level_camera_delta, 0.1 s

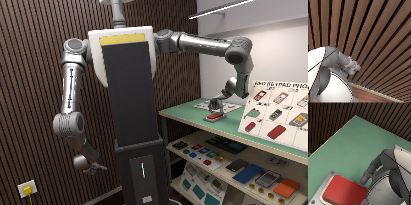R 364 431 1221, -17 98 -11, -53 1 85, 25, tips 15 21 122, 17 79 124, 7 47 80, -11 43 71. L -434 696 1114, 57 65 50, 81 -36 -46, 104, tips 9 10 133, 25 -112 135, 6 -113 135, -11 -113 131. Base. Camera 1319, -3 25 97, 99 11 0

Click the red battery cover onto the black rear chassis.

R501502500503500495488t502508500i501489500m500500500r500500500 L500500500m500500500 B500500500
